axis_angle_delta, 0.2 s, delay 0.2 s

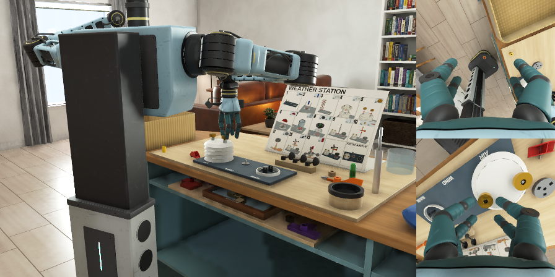R 409 -109 987, 0 0 -100, 73 68 0, 33, tips 19 -25 131, 19 25 131, -19 24 131, -19 -24 131. L 369 356 1187, 0 0 -100, 73 -68 0, 94, tips 19 55 131, 19 -55 131, -19 -55 131, -19 55 131. Base. Camera -804 -669 1292, 86 46 -23, 47 -88 -2

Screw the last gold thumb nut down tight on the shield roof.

right position: 0.3 0.2 -0.4; rotation: 0.00 -0.01 1.00 10.7; gripper: 3.3; thumb: 0.0 0.0 0.0; index: 0.0 0.1 0.0; middle: 0.0 0.0 0.0; ring: 0.0 0.0 0.0
left position: 0.0 0.0 0.0; gripper: 9.5; thumb: 0.0 0.1 0.0; index: 0.0 0.0 -0.1; ring: 0.0 0.0 0.0
base: 0.0 0.0 0.0
